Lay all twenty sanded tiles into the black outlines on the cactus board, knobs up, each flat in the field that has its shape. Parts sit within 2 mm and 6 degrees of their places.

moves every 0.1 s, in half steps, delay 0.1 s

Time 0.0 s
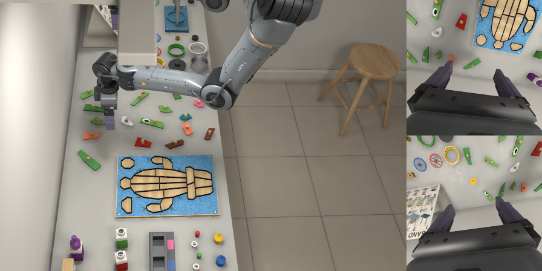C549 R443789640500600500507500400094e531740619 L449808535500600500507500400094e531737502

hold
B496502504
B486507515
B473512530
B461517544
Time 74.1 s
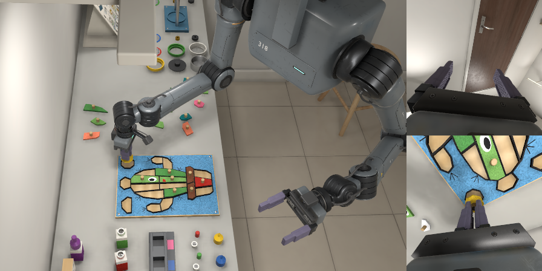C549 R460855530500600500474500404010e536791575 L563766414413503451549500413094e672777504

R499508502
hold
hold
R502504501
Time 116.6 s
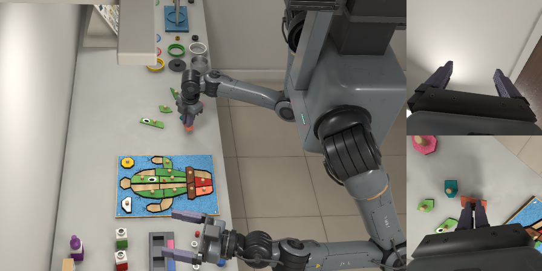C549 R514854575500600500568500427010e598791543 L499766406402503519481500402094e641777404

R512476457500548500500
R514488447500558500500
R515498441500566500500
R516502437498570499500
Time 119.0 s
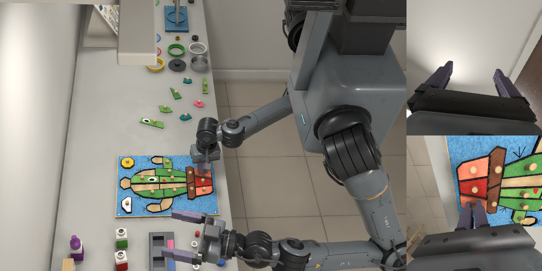C549 R528858521500600500403500476010e608789553 L499766406402503519481500402094e641777404

R501508503
R501508503
R500508500
R500508500
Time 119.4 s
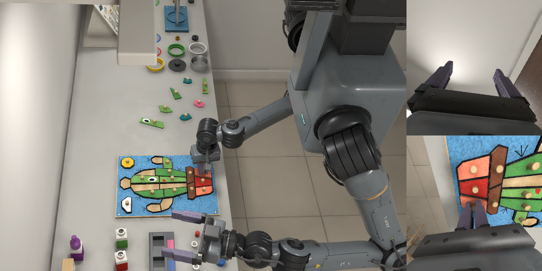C549 R528859521500600500403500476010e609789552 L499766406402503519481500402094e641777404

R500508500
R500506500
hold
hold
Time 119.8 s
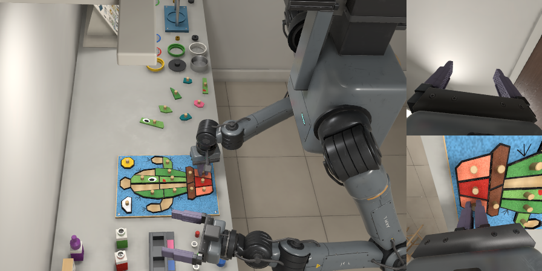C549 R528861521500600500403500476010e609789551 L499766406402503519481500402094e641777404

hold
hold
R500500500500500500510
hold
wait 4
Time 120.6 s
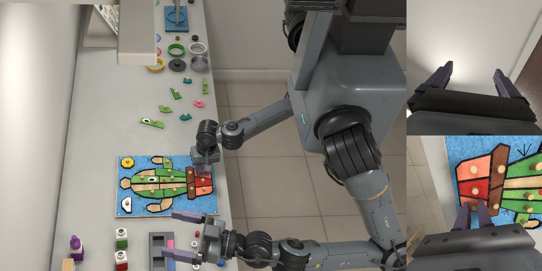C549 R528861521500600500403500476020e609789550 L499766406402503519481500402094e641777404

R500486500
R500462500
R499454508501502498500
R497466523501508498500
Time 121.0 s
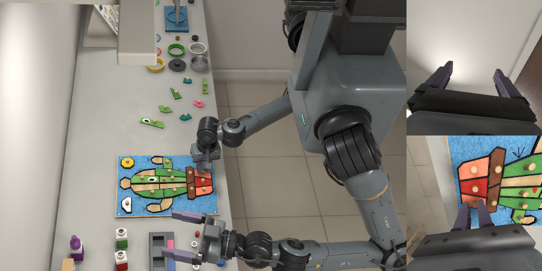C549 R528854522500600500403500477020e607789556 L499766406402503519481500402094e641777404

R496478544500514500500
R494486569500520500500
R490492594500526500500
R485496611500530500500
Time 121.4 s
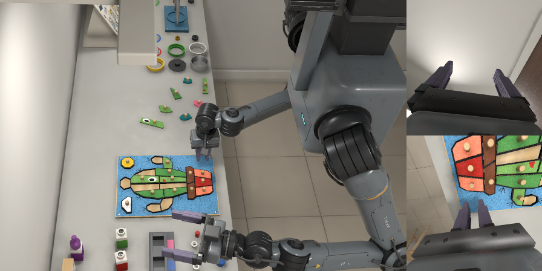C549 R526851537500600500400500492020e611788556 L499766406402503519481500402094e641777404

R486500618500532500500
R487502621500534500500
R484500622502534501500
R484500622503534499500
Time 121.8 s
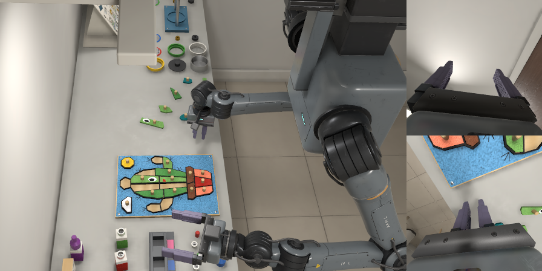C549 R524851563500600499401500517020e609789547 L499766406402503519481500402094e641777404

R484500624503534499500
R484500622502534501500
R484500622502534501500
R484500622500536500500
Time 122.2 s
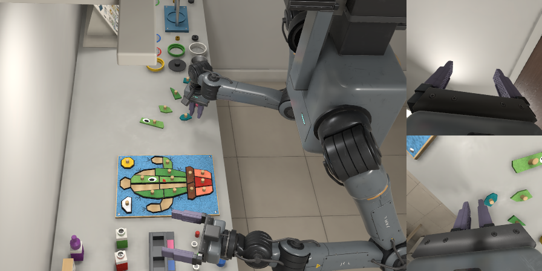C549 R521851586500600500408500539020e600791546 L499766406402503519481500402094e641777404

R484498624500534500500
R484498622502534501500
R485500620503534499500
R485500620503534499500
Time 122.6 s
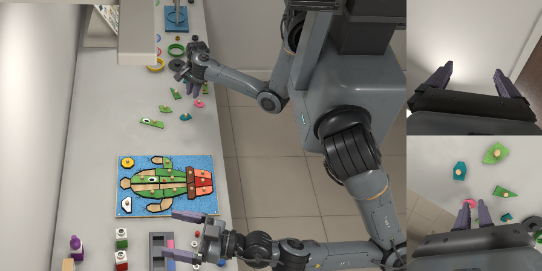C549 R517851616500600499423501564020e579790556 L499766406402503519481500402094e641777404

R484502617502532501500
R485512609500530500500
R490524589501526498500
R494534565503518499500
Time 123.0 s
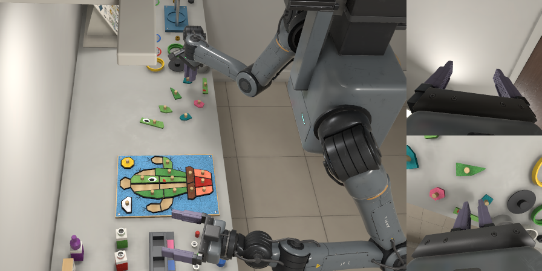C549 R514854640500600499440501580020e563784569 L499766406402503519481500402094e641777404

R498530536502510501500
R499516513
hold
hold
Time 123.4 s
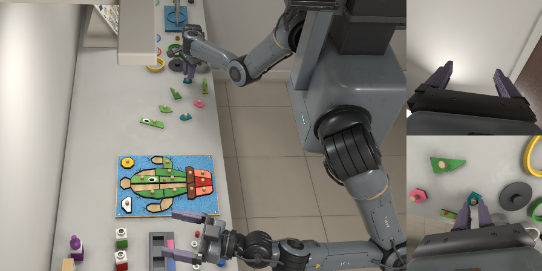C549 R514858644500600499444500583020e558782573 L499766406402503519481500402094e641777404

hold
R497512497
R495524496
R497526497
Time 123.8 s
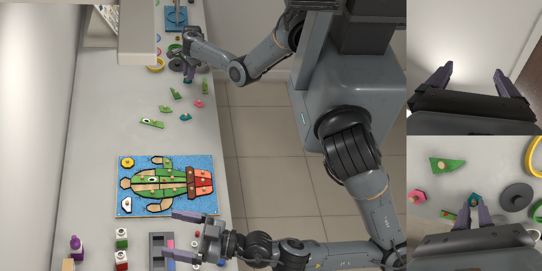C549 R514859644500600500443500582020e558782572 L499766406402503519481500402094e641777404

R500520500
R500512500
hold
hold
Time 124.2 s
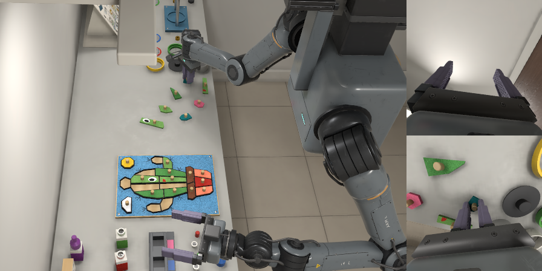C549 R513863644500600500443500582020e556781573 L499766406402503519481500402094e641777404

R500500500500500500479
hold
hold
hold
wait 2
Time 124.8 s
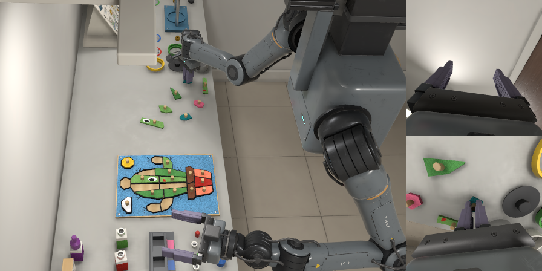C549 R513863644500600500443500582010e556781573 L499766406402503519481500402094e641777404

hold
hold
R500474500
R501450498500498500500
R498448490500492500500
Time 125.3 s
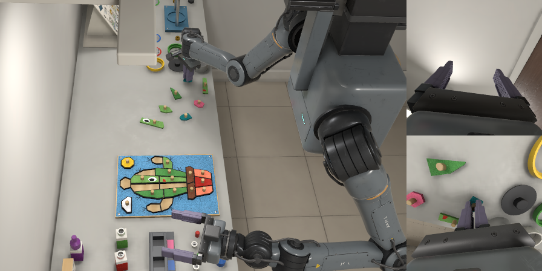C549 R513858644500600500443500582010e558782572 L499766406402503519481500402094e641777404

R496458479500482500500
R491468459500466500500
R488478442500450500500
R483490427498438499500
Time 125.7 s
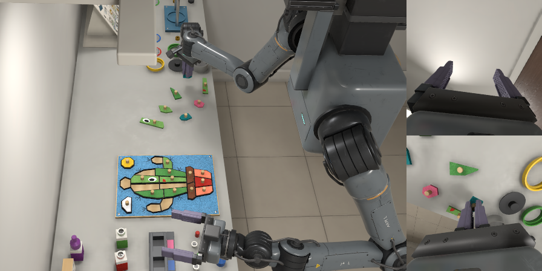C549 R511850635500600501424499566010e566786567 L499766406402503519481500402094e641777404

R480496421498432499500
R479500419500428500500
R481502418500428500500
R482502416498428499500
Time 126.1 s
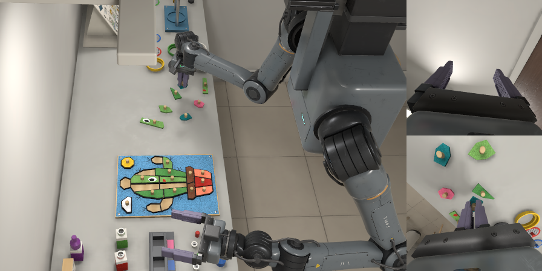C549 R507850620500600501403500524010e572788561 L499766406402503519481500402094e641777404

R481500418498428499500
R479500419499428502500
R479500417499428502500
R479500417500428500500
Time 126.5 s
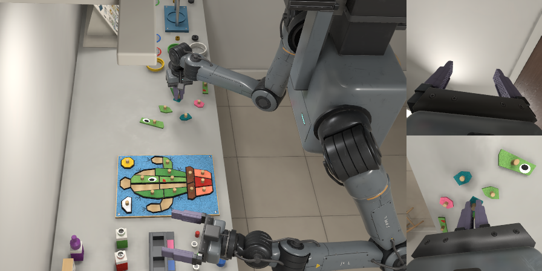C549 R503850599500600500407500463010e580791553 L499766406402503519481500402094e641777404

R481500418498428499500
R481500418498430499500
R481500418500430500500
R481500418500428500500
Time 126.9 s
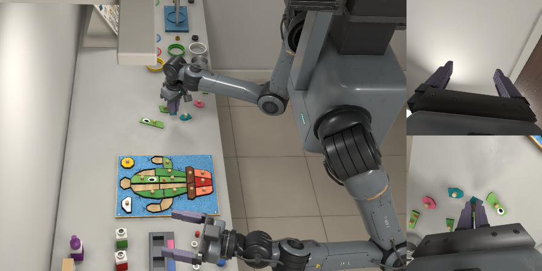C549 R499850583500600501435501424010e583791551 L499766406402503519481500402094e641777404

R480500420498428499500
R479500419498428499500
R479500417497428501500
R481500418497428501500
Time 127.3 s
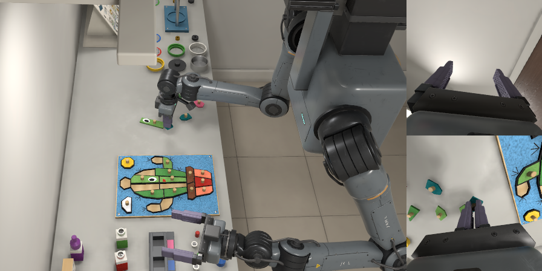C549 R494850565500600501485501401010e583791549 L499766406402503519481500402094e641777404

R481500418500428500500
R479500417500428500500
R479500419500430500500
R482504427498438499500
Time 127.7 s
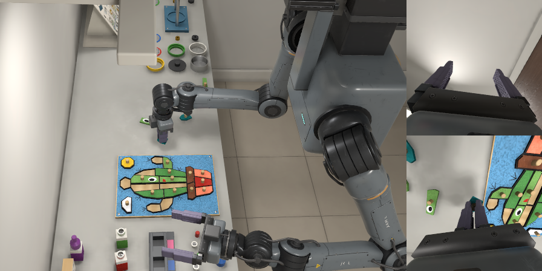C549 R490850545500600501546500411010e580791547 L499766406402503519481500402094e641777404

R486508442498450499500
R491512461499466502500
R494518478499480502500
R500530491500490500500
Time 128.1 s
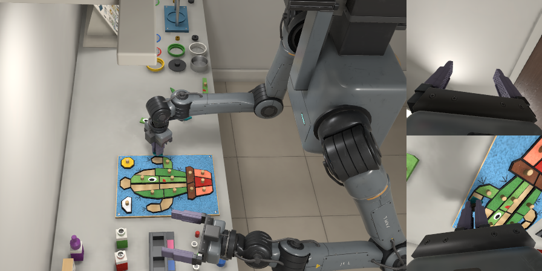C549 R487852535500600500569500428010e576790546 L499766406402503519481500402094e641777404

R499538497
R500526500
hold
hold
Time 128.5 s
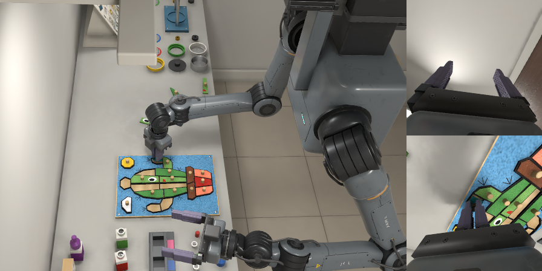C549 R487858535500600500570500428010e575790548 L499766406402503519481500402094e641777404

hold
R500506500500502500500
R500510500
R498510499
R500510500
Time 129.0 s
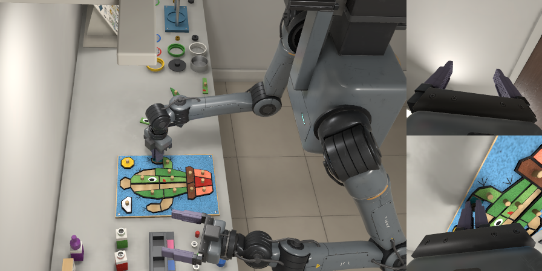C549 R487859535500600500569500428010e575790548 L499766406402503519481500402094e641777404

R500508500
R500508500
hold
hold
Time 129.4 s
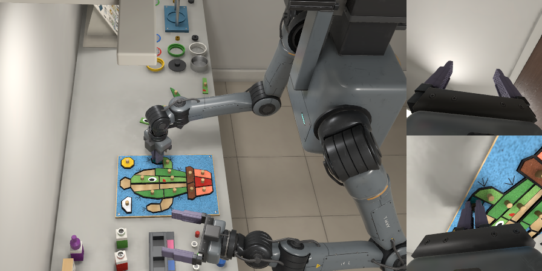C549 R487861535500600500569500428010e574790549 L499766406402503519481500402094e641777404

hold
R501502498500500500510
hold
hold
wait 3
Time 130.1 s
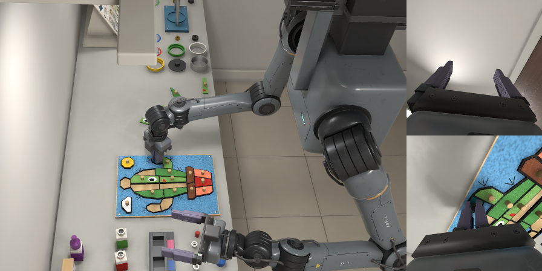C549 R487861535500600500569500428020e574790549 L499766406402503519481500402094e641777404

R500496500
R500476500
R501454503
R507456514500502500500
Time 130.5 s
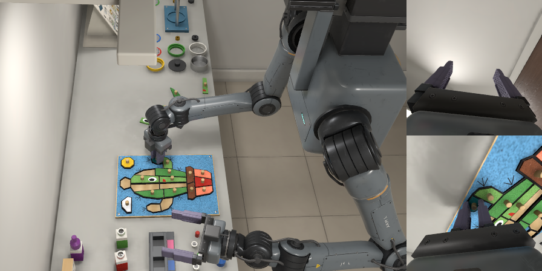C549 R487857534500600500569500428020e576790547 L499766406402503519481500402094e641777404

R513472530500506500500
R524482556500510500500
R532488577500512500500
R541494596501516498500
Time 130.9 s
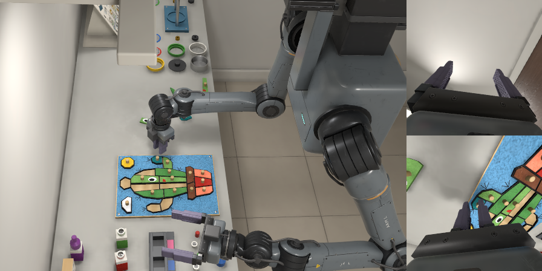C549 R490851541500600500566500425020e580791547 L499766406402503519481500402094e641777404

R547498608500518500500
R549500613500520500500
R549500613500520500500
R547500612500518500500
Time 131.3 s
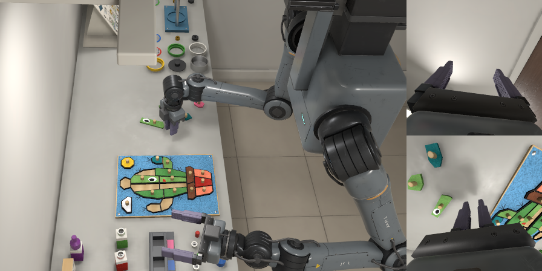C549 R501851567500600500554500416020e589791545 L499766406402503519481500402094e641777404

R547500614501518498500
R549500613501520498500
R548500615502520501500
R549500613502518501500
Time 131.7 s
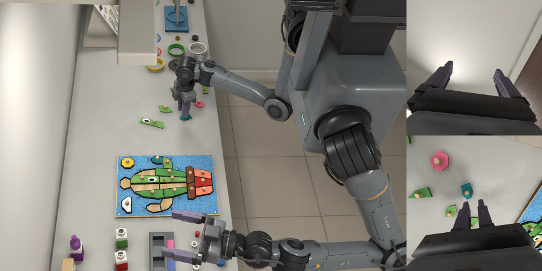C549 R512851592500600499541499409020e588791546 L499766406402503519481500402094e641777404

R547498612503518499500
R547498614501520498500
R547502614500520500500
R545510607502518501500
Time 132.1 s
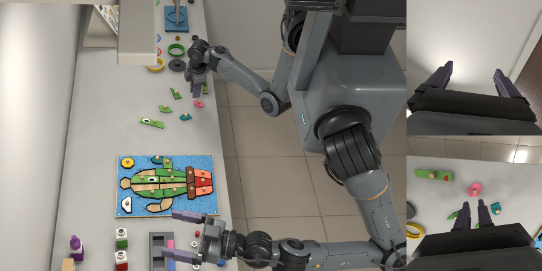C549 R523851617500600499527499404020e582791553 L499766406402503519481500402094e641777404

R542518594503516499500
R533528571501512498500
R519534547500508500500
R510524522
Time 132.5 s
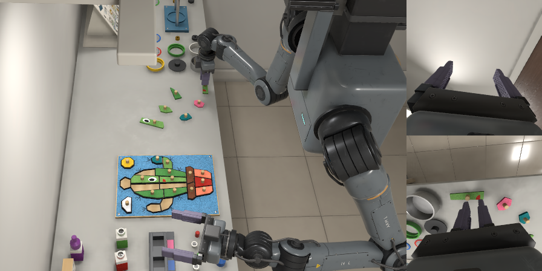C549 R531856636500600499517499401020e581789564 L499766406402503519481500402094e641777404

hold
hold
hold
hold
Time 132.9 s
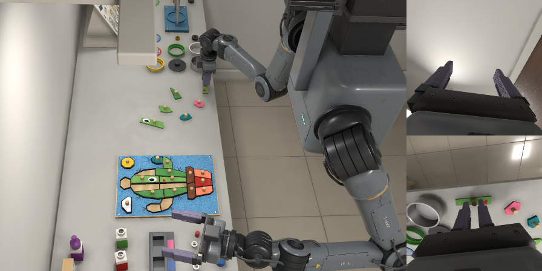C549 R532858637500600500516500401020e582789564 L499766406402503519481500402094e641777404

hold
R498512499
R498524499
R500526500
R499520502
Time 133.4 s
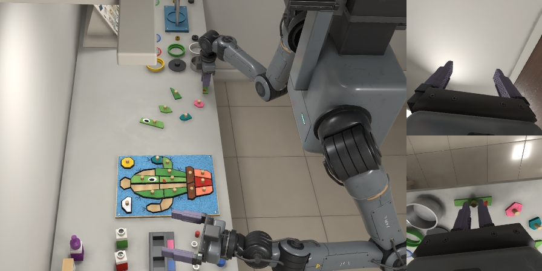C549 R531861637500600500516500401020e582789566 L499766406402503519481500402094e641777404

R499510502
hold
hold
R501500498500500500479
hold
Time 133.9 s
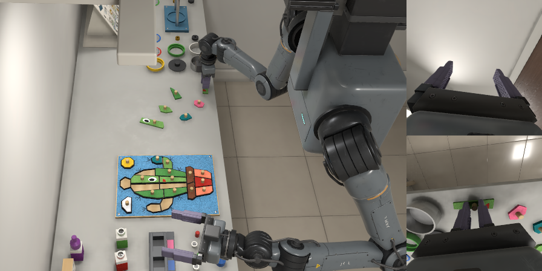C549 R531863637500600500516500401020e582789566 L499766406402503519481500402094e641777404

hold
hold
hold
hold
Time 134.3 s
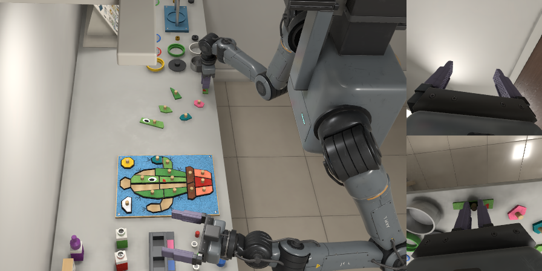C549 R531863637500600500516500401011e582789566 L499766406402503519481500402094e641777404

hold
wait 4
R498476499
R499452497
R495448487500504500500
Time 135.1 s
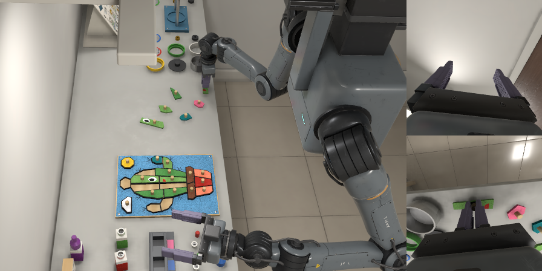C549 R531859637500600500516500401010e582789564 L499766406402503519481500402094e641777404

R494458469500510500500
R488468442500518500500
R483478419500526500500
R478490399498534499500
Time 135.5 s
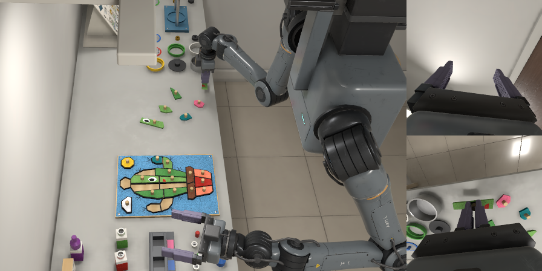C549 R529850628500600500506500400010e583791554 L499766406402503519481500402094e641777404

R475498387498538499500
R473500381500538500500
R473500381500538500500
R473500381500540500500
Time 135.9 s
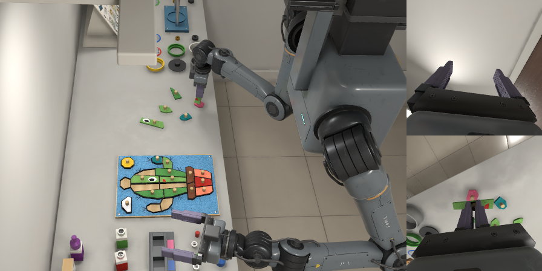C549 R524850603500600501478501403010e594791543 L499766406402503519481500402094e641777404

R472500383500540500500
R474502384497538501500
R472502383497538501500
R471500381500540500500
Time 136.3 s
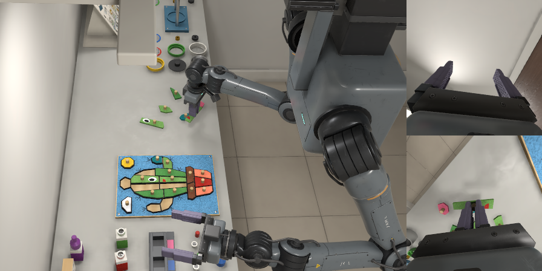C549 R518850577500600500450500413010e602790543 L499766406402503519481500402094e641777404

R472498383500540500500
R474500384497540501500
R473500381497540501500
R471500381500538500500
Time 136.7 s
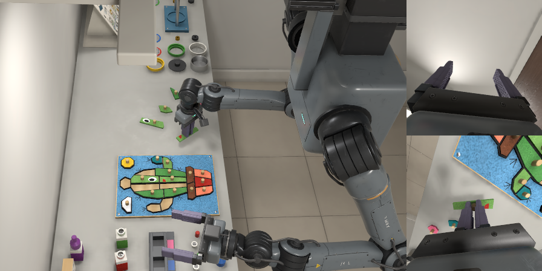C549 R512850551500600500426500433010e601791549 L499766406402503519481500402094e641777404

R472500383500538500500
R473500381500540500500
R475500382498538499500
R477504396498534499500
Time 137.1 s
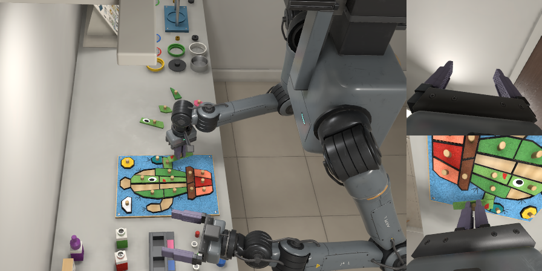C549 R506850525500600501410501457010e589791550 L499766406402503519481500402094e641777404

R480506415499528502500
R486510442499518502500
R492516468500510500500
R497530486
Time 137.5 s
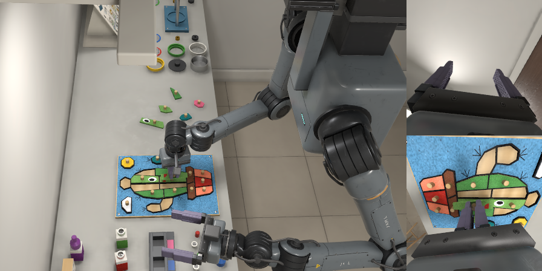C549 R502852509500600500403500474010e582791544 L499766406402503519481500402094e641777404

R502538496500502500500
R502526501
hold
R499502502
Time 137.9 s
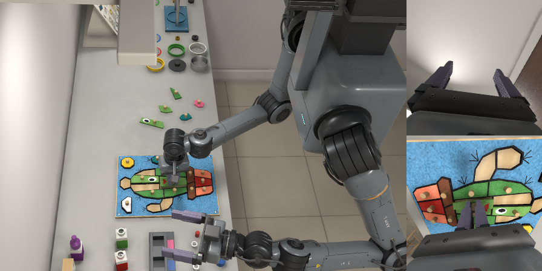C549 R502858507500600500403500476010e582791541 L499766406402503519481500402094e641777404

R500500500
hold
R500504500
R498508499
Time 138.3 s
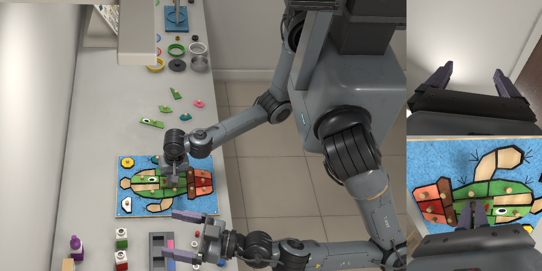C549 R502858507500600500403500476010e583791541 L499766406402503519481500402094e641777404

R500508500
R500508500
R500510500
R500508500
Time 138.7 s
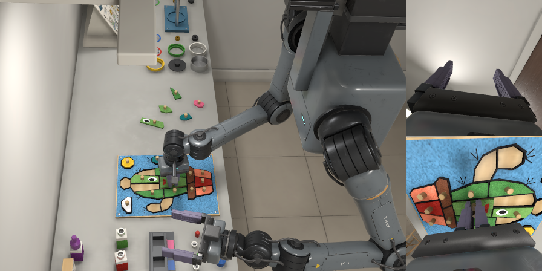C549 R502860507500600500403500476010e583791540 L499766406402503519481500402094e641777404

R500504500
hold
hold
R500500500500498500510
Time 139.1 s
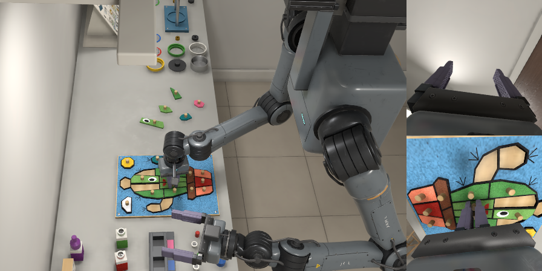C549 R502861507500600500403500476010e583791540 L499766406402503519481500402094e641777404

hold
hold
hold
R500496500
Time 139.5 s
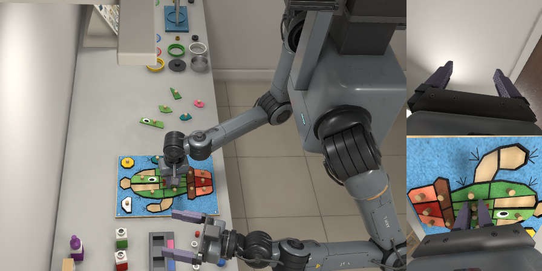C549 R502861507500600500403500475020e583791540 L499766406402503519481500402094e641777404

R500476500
R498456504500502500500
R494458513500504500500
R492472529500508500500
